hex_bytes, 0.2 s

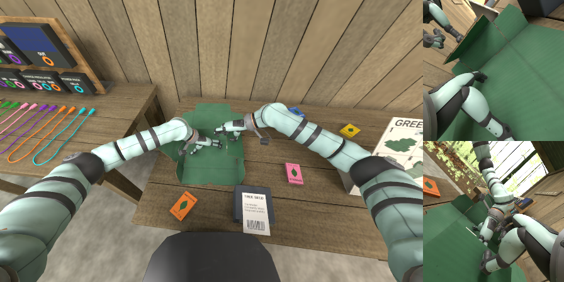R 49 449 355, -33 94 4, -93 -34 11, 28, tips 13 12 91, 13 67 92, 5 37 63. L -25 559 365, 2 100 1, -97 2 -23, 81, tips 15 31 89, 18 -110 90, 4 -111 91. Base. Head 0 44. Camera 557, 0 79 61, 100 0 0

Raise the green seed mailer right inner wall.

8667056378C97FE802A778008008008008008008008008008027FC7FF800800800000800800800800800800800800800800800800800800
